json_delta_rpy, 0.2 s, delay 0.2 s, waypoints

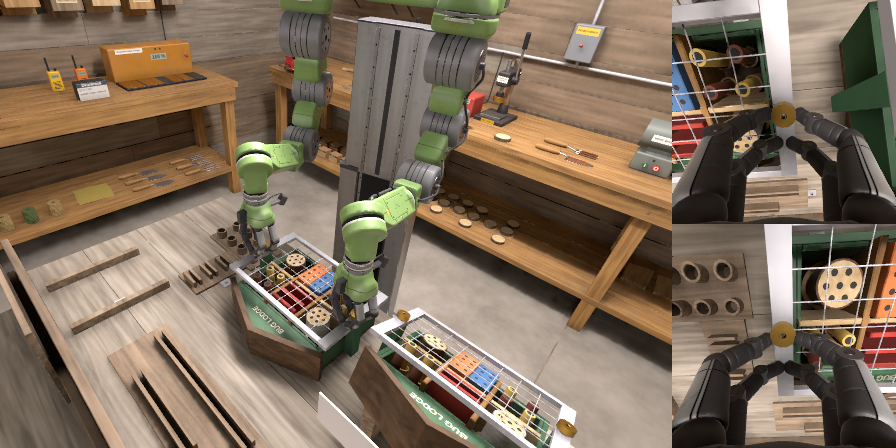R 397 -132 938, 0 0 -100, 28 96 0, 21, tips 17 -19 147, 18 18 146, -18 7 143, -18 -7 142. L 477 183 937, 0 0 -100, 37 93 0, 21, tips 19 18 147, 18 -20 146, -18 -8 144, -18 10 144. Base. Camera 1010 383 1581, -74 -36 -57, -48 88 7

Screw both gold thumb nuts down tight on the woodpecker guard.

{"right": {"position": {"x": -6.8, "y": -7.4, "z": -0.2}, "rotation": {"roll": 0.0, "pitch": 0.6, "yaw": -29.5}, "grip": 0.06, "thumb": {"thumb_x": 1.0, "thumb_y": 3.0, "thumb_z": -1.0}, "index": {"index_x": 0.0, "index_y": -2.0, "index_z": 0.0}, "middle": {"middle_x": 0.0, "middle_y": -1.6, "middle_z": -0.8}, "ring": {"ring_x": 0.0, "ring_y": 1.4, "ring_z": -0.5}}, "left": {"position": {"x": -5.3, "y": -8.4, "z": 0.3}, "rotation": {"roll": 0.0, "pitch": 0.1, "yaw": -29.0}, "grip": 0.07, "thumb": {"thumb_x": 0.0, "thumb_y": -2.0, "thumb_z": 0.0}, "index": {"index_x": 0.0, "index_y": 3.0, "index_z": 0.0}, "middle": {"middle_x": 0.0, "middle_y": -0.4, "middle_z": 0.2}, "ring": {"ring_x": 0.0, "ring_y": 0.4, "ring_z": 0.2}}, "base": {"forward": -0.5, "left": -0.3, "turn_left": 0.0}}
